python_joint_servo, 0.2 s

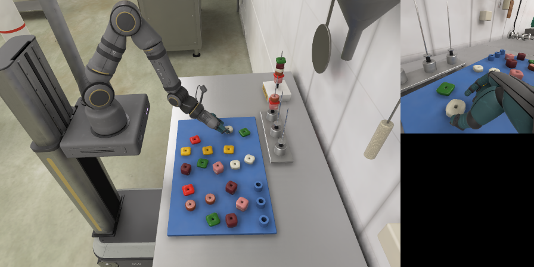R joints -28 30 -18 136 40 -37 54, 496 5 41, 62 28 -73, 41 -91 0, 27, tips 12 12 105, 12 66 105, 5 36 62. Torso joints 577. Base. Camera 463 -767 794, -6 70 -71, 100 1 -7
arm.servo_j([-0.483, 0.528, -0.310, 2.369, 0.691, -0.643, 0.942])
arm.gripper.move(0.027)
arm.move_thumb(0.012, 0.012, 0.105)
arm.move_index(0.012, 0.066, 0.105)
arm.move_middle(0.005, 0.036, 0.062)
torso.move(0.577)
base.move(0.000, 0.000, 0.000)

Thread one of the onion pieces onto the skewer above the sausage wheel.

arm.servo_j([-0.491, 0.624, -0.309, 2.305, 0.670, -0.653, 0.997])
arm.move_thumb(0.012, 0.011, 0.105)
arm.move_index(0.012, 0.067, 0.105)
